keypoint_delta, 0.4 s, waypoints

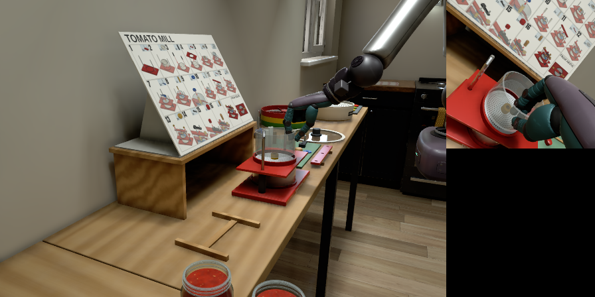R 192 241 925, -20 97 11, -87 -23 44, 0, tips 14 39 124, 24 53 125, 7 53 126, -10 43 56, -22 42 51. Base. Camera 395, 0 29 96, 100 0 0

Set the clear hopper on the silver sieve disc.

R500512499498500504499499504t501519493i496488495m499490495r500499500l500500500 B500500500
